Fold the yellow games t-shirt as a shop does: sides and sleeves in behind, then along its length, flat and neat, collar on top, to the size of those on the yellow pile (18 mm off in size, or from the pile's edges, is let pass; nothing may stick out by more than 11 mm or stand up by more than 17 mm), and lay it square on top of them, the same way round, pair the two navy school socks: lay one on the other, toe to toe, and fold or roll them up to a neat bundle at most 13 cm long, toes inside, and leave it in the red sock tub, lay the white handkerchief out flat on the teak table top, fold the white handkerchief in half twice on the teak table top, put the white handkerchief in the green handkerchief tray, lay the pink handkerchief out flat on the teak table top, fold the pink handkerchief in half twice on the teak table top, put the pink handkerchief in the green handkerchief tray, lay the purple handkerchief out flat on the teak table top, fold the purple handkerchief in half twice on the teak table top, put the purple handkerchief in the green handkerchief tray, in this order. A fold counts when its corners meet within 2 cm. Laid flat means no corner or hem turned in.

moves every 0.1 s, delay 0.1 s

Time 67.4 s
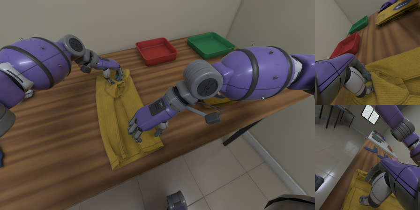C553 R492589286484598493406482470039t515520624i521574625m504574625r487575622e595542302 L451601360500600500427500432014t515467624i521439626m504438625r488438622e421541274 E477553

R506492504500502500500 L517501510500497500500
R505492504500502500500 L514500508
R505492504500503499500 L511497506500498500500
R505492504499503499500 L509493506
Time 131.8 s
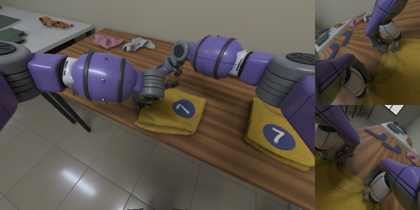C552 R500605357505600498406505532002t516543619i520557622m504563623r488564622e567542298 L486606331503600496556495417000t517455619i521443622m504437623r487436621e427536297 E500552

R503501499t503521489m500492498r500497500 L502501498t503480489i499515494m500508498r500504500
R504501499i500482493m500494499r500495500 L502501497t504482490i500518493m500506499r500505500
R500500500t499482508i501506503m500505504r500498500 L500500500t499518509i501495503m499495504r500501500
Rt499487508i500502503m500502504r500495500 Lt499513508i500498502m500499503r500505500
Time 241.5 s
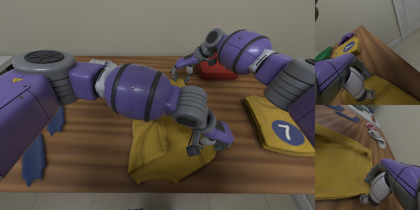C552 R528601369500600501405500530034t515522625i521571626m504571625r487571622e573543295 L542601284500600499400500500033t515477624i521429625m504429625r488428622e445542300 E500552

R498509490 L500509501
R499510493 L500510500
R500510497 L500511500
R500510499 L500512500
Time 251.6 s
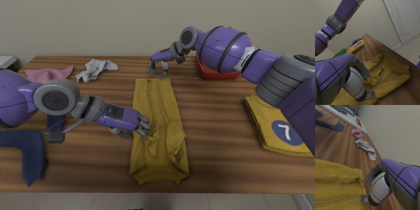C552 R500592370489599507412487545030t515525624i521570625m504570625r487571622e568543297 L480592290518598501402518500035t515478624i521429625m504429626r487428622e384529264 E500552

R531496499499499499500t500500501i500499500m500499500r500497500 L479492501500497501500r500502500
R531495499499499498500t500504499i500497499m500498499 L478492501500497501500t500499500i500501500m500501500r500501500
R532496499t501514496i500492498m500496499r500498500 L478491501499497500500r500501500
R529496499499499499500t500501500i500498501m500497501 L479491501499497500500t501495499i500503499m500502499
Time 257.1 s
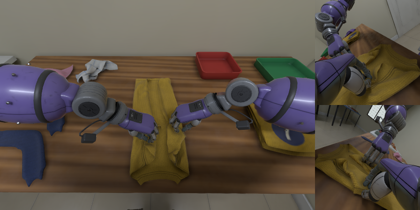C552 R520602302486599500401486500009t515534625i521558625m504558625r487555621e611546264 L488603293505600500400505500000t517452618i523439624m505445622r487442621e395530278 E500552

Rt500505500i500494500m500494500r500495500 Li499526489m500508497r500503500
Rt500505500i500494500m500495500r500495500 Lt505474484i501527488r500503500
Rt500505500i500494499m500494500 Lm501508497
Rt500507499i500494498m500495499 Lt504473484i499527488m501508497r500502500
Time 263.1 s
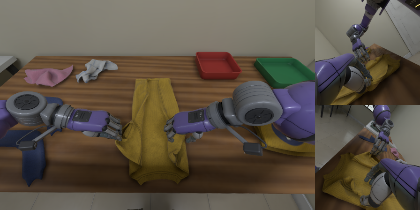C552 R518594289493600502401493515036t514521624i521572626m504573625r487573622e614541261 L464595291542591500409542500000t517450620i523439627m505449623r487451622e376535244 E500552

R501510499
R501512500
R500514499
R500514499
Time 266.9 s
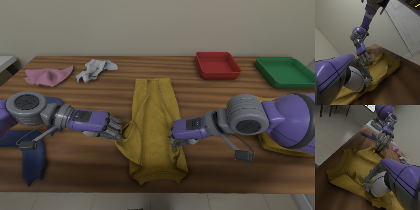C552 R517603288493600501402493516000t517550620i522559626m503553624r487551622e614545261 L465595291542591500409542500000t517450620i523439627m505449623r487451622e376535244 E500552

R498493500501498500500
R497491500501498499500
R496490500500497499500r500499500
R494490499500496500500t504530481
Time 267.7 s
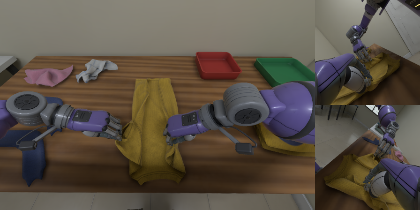C552 R513596287493600501400493507000t517550620i522560626m504554624r487550622e611543265 L464595291542591500409542500000t517450620i523439627m505449623r487451622e376535244 E500552

R492497500500497500500t504530480
hold
hold
Rm500488493
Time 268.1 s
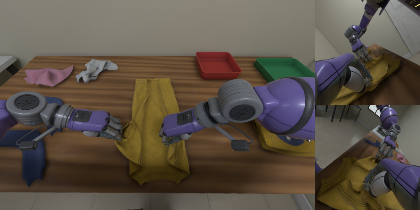C552 R511595287493600501400493503000t518551620i522560627m505554625r487550622e609543269 L464595291542591500409542500000t517450620i523439627m505449623r487451622e376535244 E500552

Ri497470485
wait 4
R494500500500499500500
R489500501e491500511
R485501501500498500500e489501514
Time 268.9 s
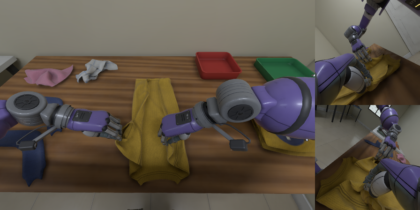C552 R509595287493600500400493503000t517551620i522560626m505554625r487550622e608544269 L464595291542591500409542500000t517450620i523439627m505449623r487451622e376535244 E500552

R484502501500497501500e487503514
R484503502
R484504502500498500500
R485506502500498500500
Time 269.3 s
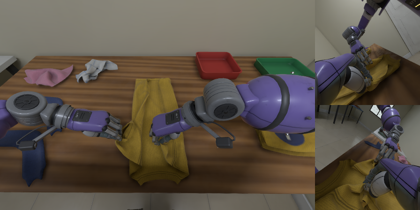C552 R502596288493600500400493500000t517551620i522560626m505554625r487550622e603545275 L464595291542591500409542500000t517450620i523439627m505449623r487451622e376535244 E500552

R487508502500498500500
R490509502500498500500
R492509501
R496505500500499501500
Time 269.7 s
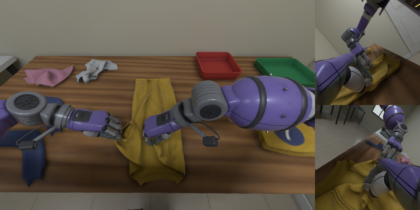C552 R497600289493600500400493497000t517551620i522560626m505554625r487550622e598548280 L464595291542591500409542500000t517450620i523439627m505449623r487451622e376535244 E500552

R498502500
hold
R500500500
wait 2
R502500500
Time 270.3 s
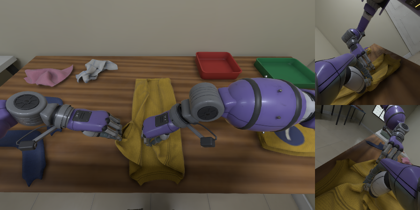C552 R496601289492600500400492496000t517551620i522560626m505554625r487550622e597549280 L464595291542591500409542500000t517450620i523439627m505449623r487451622e376535244 E500552

R505502501500500499500
R507503501
R507502500
R505502500
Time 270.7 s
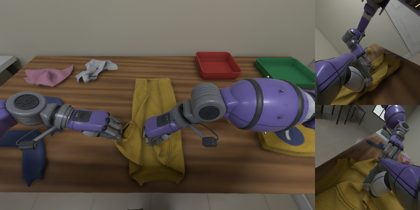C552 R498601289493600500400493496000t517551620i522560626m505554625r487550622e598549279 L464595291542591500409542500000t517450620i523439627m505449623r487451622e376535244 E500552

hold
Rt503525484i498473488m500490495r500501500
R500500500t500508496i498485494m499498498r500506500
Rt498488503i499497498m499505500r500511500
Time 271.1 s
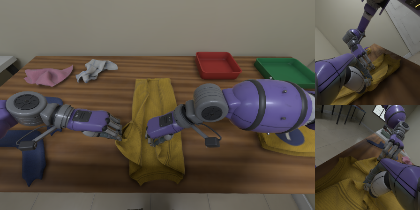C552 R499602289493600500400493496000t517550620i521560626m505554625r487550622e599549278 L464595291542591500409542500000t517450620i523439627m505449623r487451622e376535244 E500552

Rt498482504i500501499m500508501r500511500
Rt498479505i500501499m500508501
Rr500502500
Rt500496501m500501500
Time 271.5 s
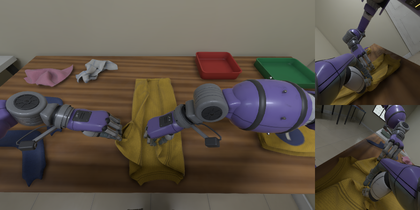C552 R500602289493600500400493496011t515535624i521560625m504561625r487562622e599549278 L464595291542591500409542500000t517450620i523439627m505449623r487451622e376535244 E500552

Rt500502500m500499500
Rt500501499i500502500m500501500r500502500
R500499500
hold
hold
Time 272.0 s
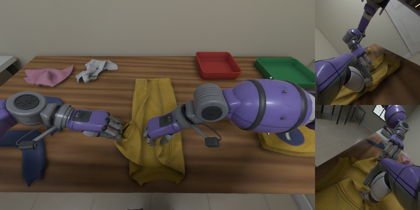C552 R500602289493600500400493496017t515531624i521563625m504563625r487563622e599548278 L464595291542591500409542500000t517450620i523439627m505449623r487451622e376535244 E500552

Rt500498500i500502500m500502500r500502500
R500499500t500499500i500501500m500501500r500501500
R500498500t500496500i500503500m500503500r500503500
R500497500t500499500i500501500m500501500r500501500
R501496500t500497500i500503500m500503500r500503500
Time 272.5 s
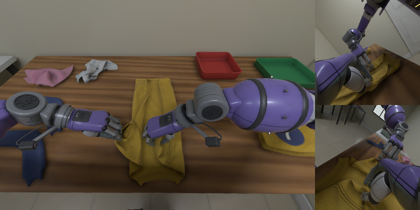C552 R500601289493600500400493496022t515528624i521566625m504565625r487566622e599548278 L464595291542591500409542500000t517450620i523439627m505449623r487451622e376535244 E500552

R501493501t500499500i500501500m500501500r500501500
R503488502500501501500t500497500i500503500m500503500r500503500
R504484502500501502500t500499500i500501500m500501500r500501500
R506484503500501502500t501498500i500502500m500502500r500502500
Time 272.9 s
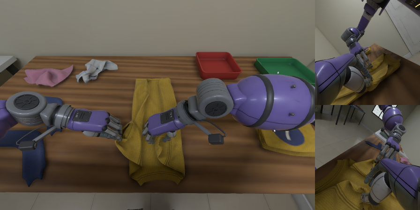C552 R500597290492600500400492497027t514526624i521568625m504568625r487568622e600547278 L465595291542591500409542500000t517450620i523439627m505449623r487451622e376535244 E500552

R506486504500501502500
R507488504500501502500t500498500i500502500m500502500r500502500
R509489504500501503500t500499500i500501500m500501500r500501500
R511491505500500503500t500498500i500501500m500501500r500501500
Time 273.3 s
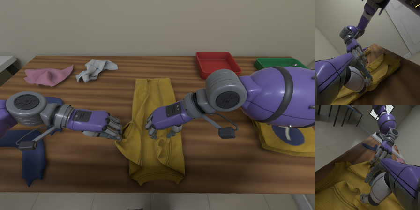C552 R503591291489599500401489498030t515524624i521570625m504570625r487570622e603544275 L465595291542591500409542500000t517450620i523439627m505449623r487451622e376535244 E500552

R513492506500500503500t500499500
R514494507499501503500t500498500i500501500m500501500r500501500
R515495508499501503500m500501500e510495488
R512497506e508495491
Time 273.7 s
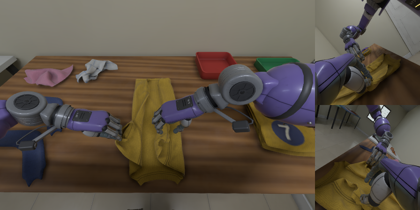C552 R508588294484599500401484499033t515523624i521571625m504571625r487571622e608542270 L464595291542591500409542500000t517450620i523439627m505449623r487451622e376535244 E500552

Re504497496
R501500500500500500500
hold
Rm500499500
R500502499t500501500i500499500
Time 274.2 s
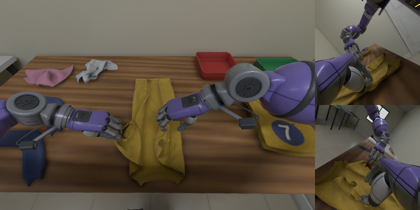C552 R511587295483599500401483499034t515522624i521571625m504571626r487571622e610541268 L464595291542591500409542500000t517450620i523439627m505449623r487451622e376535244 E500552

R499505497t500500501r500498500
R498508495500500501500t500502500m500499500
R497509494500500502500t501510498i500494499m500496499r500497500
R498510494t500503500i500499500m500499500
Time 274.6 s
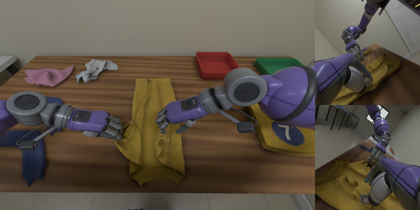C552 R510589293482598500402482499031t515523624i521570625m504570625r487570622e610542268 L465595291542591500409542500000t517450620i523439627m505449623r487451622e376535244 E500552

R498511494501500501500t501510498i500495499m500497499r500498500
R498512495500501502500t499498501i500500501m500499500
R499512496500501502500t500506499i500496500m500497500
R500511498t501513496i500492498m500495499
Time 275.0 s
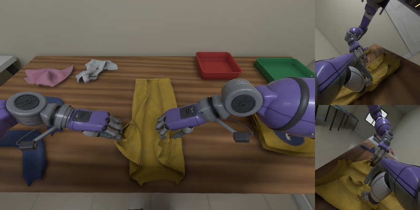C552 R509594291480598500402480500021t515530624i521566625m504567625r487568622e611544266 L465595291542591500409542500000t517450620i523439627m505449623r487451622e376535244 E500552

R500511500t500497500i500501500m500500501
R500510500t499493502m500502501
R500510500
R500509500m500501500
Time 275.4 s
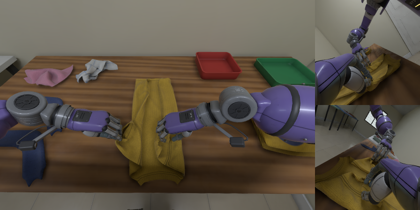C552 R509599291479598500402479500021t515530624i521566625m504566626r487567622e610547265 L465595291542591500409542500000t517450620i523439627m505449623r487451622e376535244 E500552

R500507500
R500505500
hold
hold
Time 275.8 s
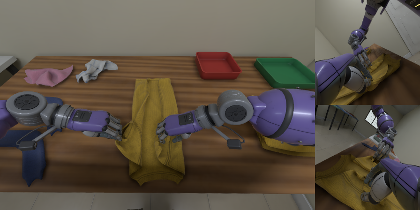C552 R509602291479598500402479500024t515527625i521567625m504567626r487567622e610548265 L464595291542591500409542500000t517450620i523439627m505449623r487451622e376535244 E500552

Rt500502500m500499500r500498500
Rt501504500i500499500r500494500
R499500500t501511498i500495499m500497499r500494500
Rt500503500i500495500m500496500r500497500
R499501500t500507498i500496499m500497499r500497500
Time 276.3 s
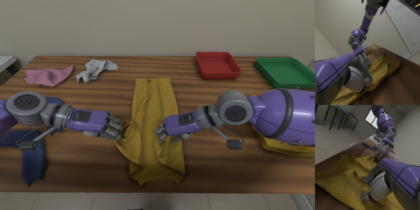C552 R509602291479598500402479500018t515532624i521565625m504565625r487563622e610548265 L464595291542591500409542500000t517450620i523439627m505449623r487451622e376535244 E500552

Rt501516494i499492497m500495498r500497500
R499501500t500502500i500497500m500496500r500494500
R499501500r500494499
R499501500t499494503m500498501r500494499
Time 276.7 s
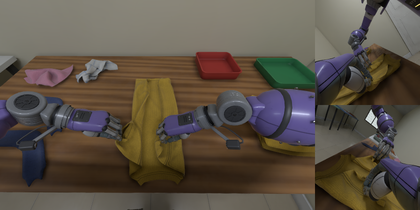C552 R509602291479598500402479500000t516544621i521557623m504560624r487559622e610548266 L464595291542591500409542500000t517450620i523439627m505449623r487451622e376535244 E500552

Rt500499502i500498501m500496501r500494500
Rt500502500i500497500m500495500r500495500
Rt500504500i500496500m500495500r500495500
Rt500505500i500495500m500494500r500496500
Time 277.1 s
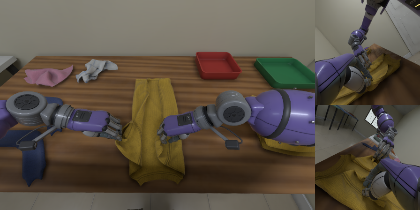C552 R508602291479598500402479500003t515539624i521557625m504556626r487551622e610549266 L464595291542591500409542500000t517450620i523439627m505449623r487451622e376535244 E500552

Rm500495500
Rt500504500i500495500m500494500
Rt500505500i500494499
Ri500493498
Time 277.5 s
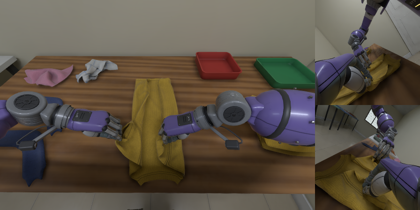C552 R508602291479598500402479500000t515542625i521553626m504550626r487547622e610549266 L464595291542591500409542500000t517450620i523439627m505449623r487451622e376535244 E500552

Rt502517494i499489496m501494497
Rt504536483i497479490m502489494
Rt507548471i496471485m502485491
Rt507545472
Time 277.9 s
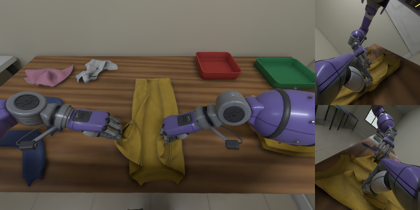C552 R508602291479598500402479500000t514545625i522551626m503547626r487547622e610549266 L464595291542591500409542500000t517450620i523439627m505449623r487451622e376535244 E500552

Ri495471484m503488492
hold
R500498500500500501500
R500494500
